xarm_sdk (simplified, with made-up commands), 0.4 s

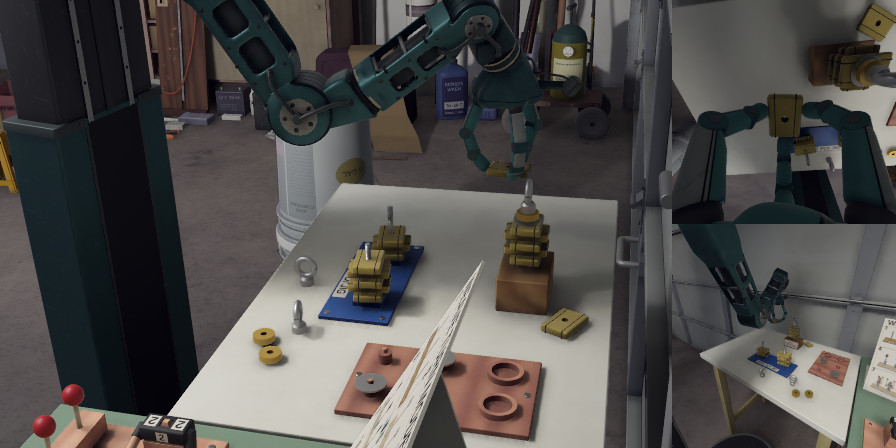R 476 225 159, 1 0 -100, -38 -93 -1, 47, tips 0 -30 153, 28 16 152, -27 16 152. Base. Camera 904 -974 647, -47 78 -42, 87 50 -5
arm.set_servo_cartesian([476.4, 225.3, 158.6, -179.6, -0.7, -22.3])
arm.set_gripper_position(268)
arm.move_thumb(0.0, -30.0, 152.6)
arm.move_index(28.5, 16.4, 152.0)
arm.move_middle(-27.5, 15.9, 152.2)
base.move(0.0, 0.0, 0.0)

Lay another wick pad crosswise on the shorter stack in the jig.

arm.set_servo_cartesian([368.1, 184.3, 154.4, -180.2, -0.2, -11.0])
arm.set_gripper_position(253)
arm.move_thumb(0.0, -28.8, 151.9)
arm.move_index(27.5, 15.4, 151.6)
arm.move_middle(-25.7, 15.0, 151.5)
